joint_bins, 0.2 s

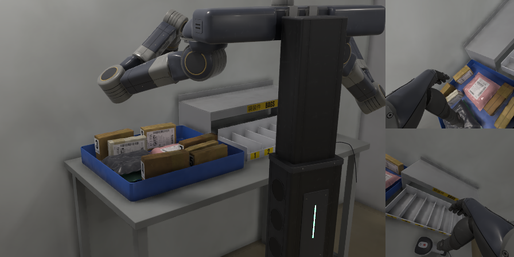R joints 75 56 -43 99 65 -98 -2, 451 -397 1114, -2 15 -99, 100 9 -1, 82, tips 15 -2 124, 21 94 126, 4 96 125, -12 96 122, -28 97 106. L joints 42 75 -58 110 52 -103 48, 495 173 1158, 0 0 -100, -100 0 0, 96, tips 15 12 123, 21 -106 124, 4 -106 125, -13 -107 122, -28 -104 102. Torso joints 661. Base. Camera -1013 671 1461, 89 -34 -30, -36 -93 -1

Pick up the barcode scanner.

150 106 146 105 170 121 77 167 128 137 128 128 121 128 128 120 128 128 120 128 129 121 130 128 128 128 128 128 128 127 255 128 128 128 128 128 128 128 128 128 128 128 128 128 128 128 128 128 128 128
